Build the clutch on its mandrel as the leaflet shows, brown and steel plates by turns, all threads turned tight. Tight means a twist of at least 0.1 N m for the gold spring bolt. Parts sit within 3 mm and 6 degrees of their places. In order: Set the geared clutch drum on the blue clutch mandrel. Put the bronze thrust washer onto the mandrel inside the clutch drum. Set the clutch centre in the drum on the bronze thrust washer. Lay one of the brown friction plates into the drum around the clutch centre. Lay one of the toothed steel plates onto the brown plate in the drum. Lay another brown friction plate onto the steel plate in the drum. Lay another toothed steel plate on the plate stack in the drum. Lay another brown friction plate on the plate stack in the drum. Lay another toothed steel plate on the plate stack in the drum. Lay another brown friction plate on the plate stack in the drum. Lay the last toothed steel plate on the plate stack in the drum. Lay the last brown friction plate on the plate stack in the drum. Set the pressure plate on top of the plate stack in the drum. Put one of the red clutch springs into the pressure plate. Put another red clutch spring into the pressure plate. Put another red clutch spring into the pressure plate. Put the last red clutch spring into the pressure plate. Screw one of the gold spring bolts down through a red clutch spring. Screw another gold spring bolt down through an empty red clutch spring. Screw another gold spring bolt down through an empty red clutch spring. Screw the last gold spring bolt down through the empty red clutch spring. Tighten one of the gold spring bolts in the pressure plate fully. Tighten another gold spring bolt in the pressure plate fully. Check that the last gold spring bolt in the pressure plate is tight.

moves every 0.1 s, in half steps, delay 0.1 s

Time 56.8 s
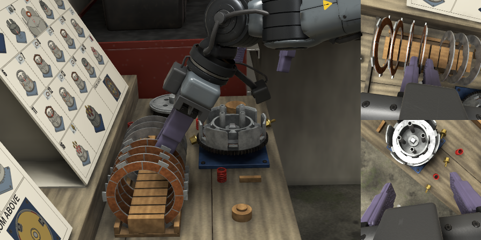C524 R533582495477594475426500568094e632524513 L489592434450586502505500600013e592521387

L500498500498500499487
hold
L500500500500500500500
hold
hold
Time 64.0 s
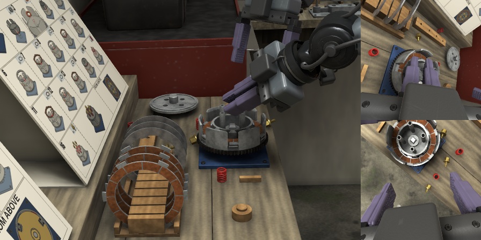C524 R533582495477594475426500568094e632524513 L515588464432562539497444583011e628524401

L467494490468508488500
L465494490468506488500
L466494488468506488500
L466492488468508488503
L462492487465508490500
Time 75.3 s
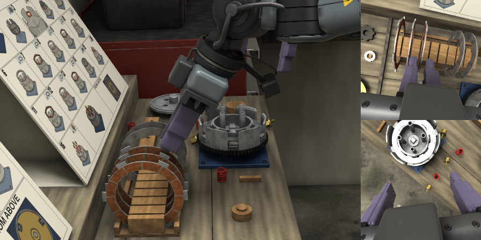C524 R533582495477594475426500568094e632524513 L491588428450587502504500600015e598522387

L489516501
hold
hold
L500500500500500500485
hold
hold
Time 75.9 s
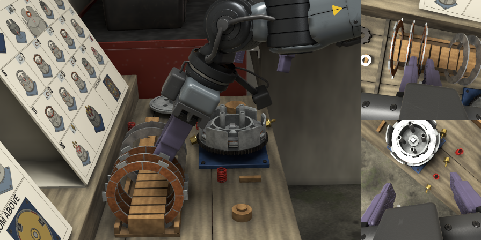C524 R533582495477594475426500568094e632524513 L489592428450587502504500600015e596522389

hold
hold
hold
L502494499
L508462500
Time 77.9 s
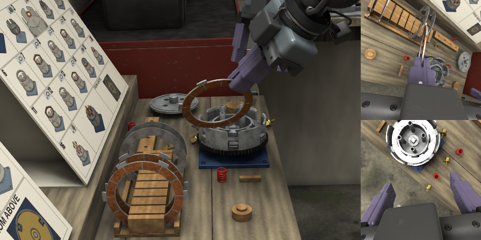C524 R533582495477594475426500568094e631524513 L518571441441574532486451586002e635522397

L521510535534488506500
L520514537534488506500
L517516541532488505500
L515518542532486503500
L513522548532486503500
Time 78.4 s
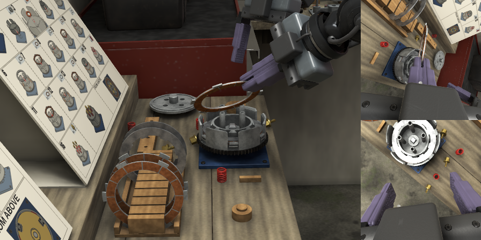C524 R533582495477594475426500568094e631524513 L523574452433558546480426565002e644520405

L513524550532488505500
L513524550532488505500
L511524549532488505500e492500512
L511526549532488505500e485504502
L510528543532488505500e481506509
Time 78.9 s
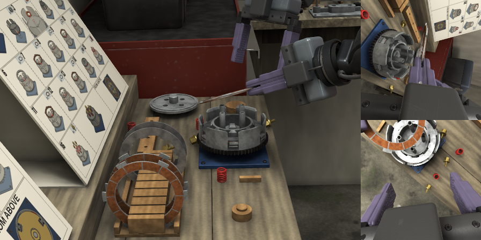C524 R533582495477594475426500568094e632524513 L526581465424539552478409536002e644519412

L509536534530488503500e473508507
L505540520524490503500e466512496
L503526505514494502500e477508493
L502508501
hold
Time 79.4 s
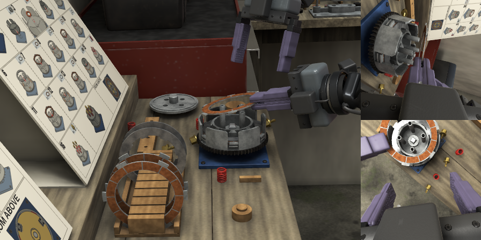C524 R533582495477594475426500568094e632524513 L528589472419526552478403514002e637521412

hold
L500500500
hold
L500506500
L499514502
L499520502
L500520500
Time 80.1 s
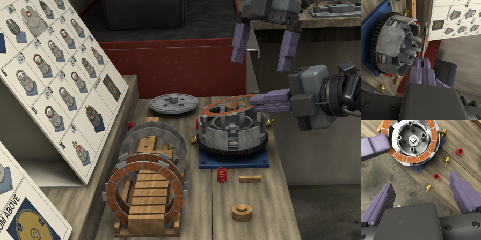C524 R533582495477594475426500568094e632524513 L528591472419526552478403514002e636521412

L500520500
L500520500
L500514500500502500510
L500506500500500500506
hold
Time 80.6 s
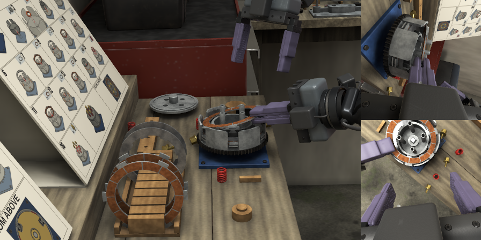C524 R533582495477594475426500568094e632524513 L528596472419526553478403514002e632522412

L500500500
hold
hold
L510496495
L525492485
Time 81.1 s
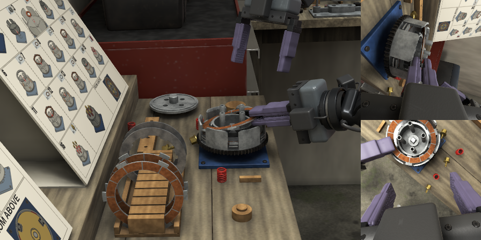C524 R533582495477594475426500568094e632524513 L528596472419526552478403514006e632522412

L528492481
L515496490
hold
hold
hold
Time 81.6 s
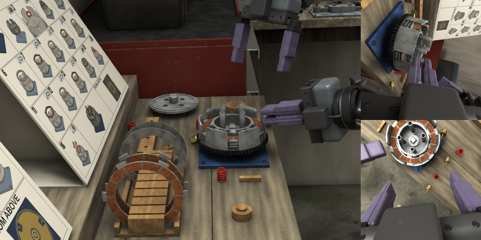C524 R533582495477594475426500568094e631524513 L532595469419526552478403514006e637521410

L500500500462512524500
L496498499429524544503
L478484489438522528500
L459470482458512502500
L456472481465508492500
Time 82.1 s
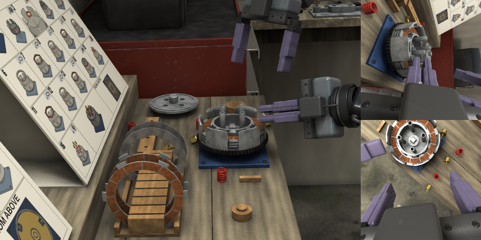C524 R533582495477594475426500568094e632524513 L530593468420530552501413550006e637522405

L461484484466508488500
L463492485468508488500
L465494485468506488500
L465494485468506488500
L467494486468508488503
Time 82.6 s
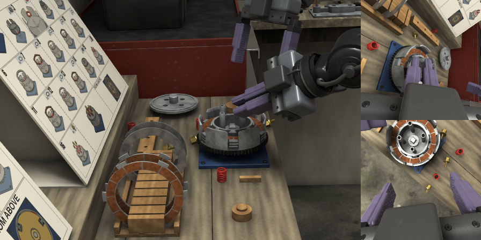C524 R533582495477594475426500568094e632524513 L519589463428553545498434575008e633523403

L465494484468508488500
L465494484466506488504
L467492486465506490500
L467492484468508488505
L466494482468508488500
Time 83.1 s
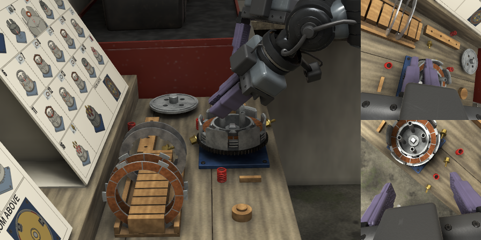C524 R533582495477594475426500568094e632524513 L509587459437572529498461592012e622524404

L463492483468508488500
L463492483468506488500
L460492480467506490500
L458500481473506492500
L460508486481504492500
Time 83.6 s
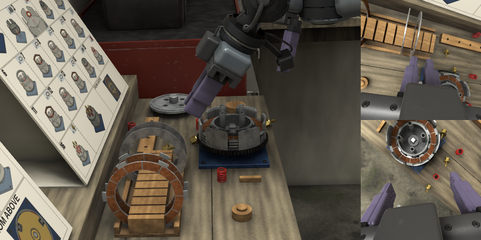C524 R533582495477594475426500568094e632524513 L499585454447584509503491600013e604524403

L477506493489502495500
hold
hold
hold
L491512502
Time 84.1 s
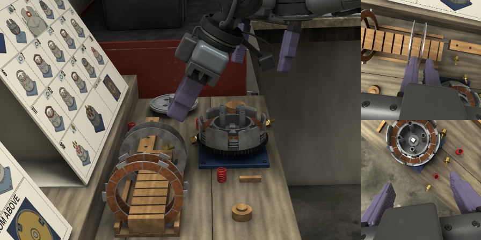C524 R533582495477594475426500568094e632524513 L494586452451587502504500600013e596522404

L485526502
L482530503
L484526499501500502500
L489514501
L498506499500500500500
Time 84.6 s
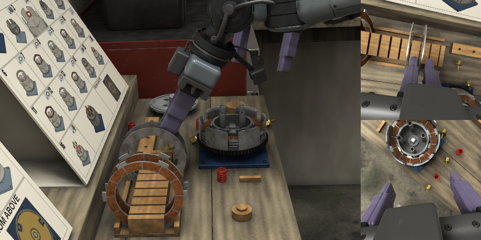C524 R533582495477594475426500568094e632524513 L490592452450587502504500600013e593521407

hold
L500500500500500500487
hold
hold
hold
hold
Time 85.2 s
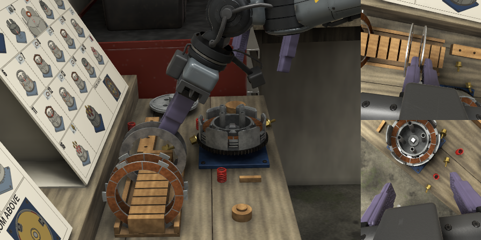C524 R533582495477594475426500568094e632524513 L490592452450586502504500600002e592521408

hold
L502494499
L509462498
L517430499
L534420499
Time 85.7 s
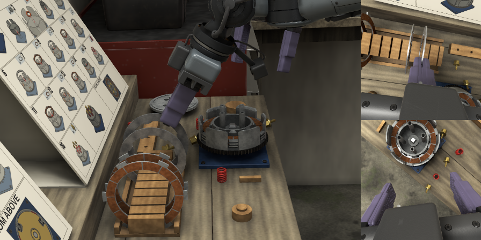C524 R533582495477594475426500568094e631524513 L491587452450586502504500600001e594522406

L552428499502500501500
L565442498504498501500
L567454499508496500500
L557468504514494502500
L545484509522490504500e559506492
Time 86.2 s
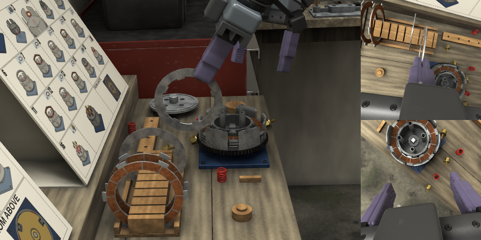C524 R533582495477594475426500568094e631524513 L506570452449586506503495600001e603524396

L531498513527486506500
L523506513529486507500
L523508513531484507500
L523510513533484508500
L521510513533486508500
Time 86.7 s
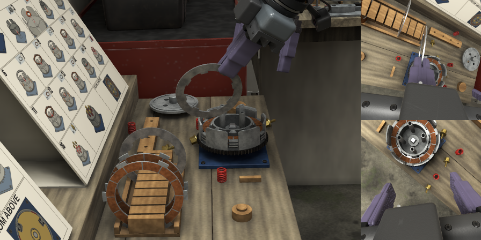C524 R533582495477594475426500568094e631524513 L515570455442579521490468594001e623525399

L521508513531486507500
L521506514531484507500
L521506514534484506500
L521510514534486506500
L518512516531486507500
